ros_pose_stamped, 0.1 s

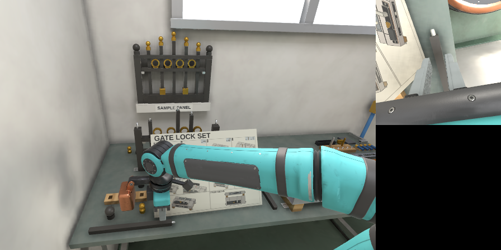R 358 171 62, 0 0 -100, -94 34 0, 23. Base. Camera -70 323 615, 78 -44 -44, -47 -88 3
pose: {position: {x: 0.3581, y: 0.1712, z: 0.0624}, orientation: {x: -0.575, y: 0.818, z: 0.000, w: 0.000}}
gripper: {position: 0.0226}
base: {forward: 0.0000, left: 0.0000, turn_left: 0.000}

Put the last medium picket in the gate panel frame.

pose: {position: {x: 0.3586, y: 0.1711, z: 0.0556}, orientation: {x: -0.573, y: 0.819, z: 0.000, w: 0.001}}
